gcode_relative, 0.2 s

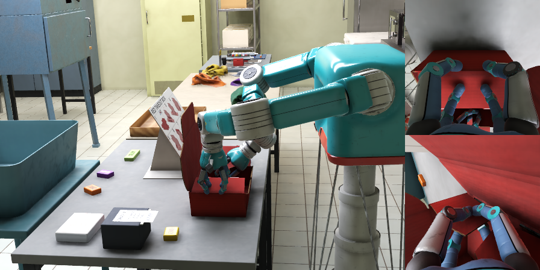R 455 -138 39, 74 1 -67, -48 71 -51, 1, tips 0 -6 122, 6 0 122, 0 8 124, -7 0 122. L 451 109 98, 0 -11 -99, 75 66 -8, 43, tips 0 30 123, 29 0 123, 0 -27 123, -28 0 123. Base. Camera 333 1661 714, 9 -96 -28, -100 -8 -4

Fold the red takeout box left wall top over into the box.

T1 G91 G1 X0.0 Y0.0 Z0.0 A0.0 B0.0 C0.0 S0.0
T2 G91 G1 X-0.5 Y-4.5 Z-10.7 A5.1 B-0.1 C-0.1 S46.6
T2 M100 (middle) 0.0 -1.0 0.9
T2 M100 (ring) -1.4 0.0 0.5
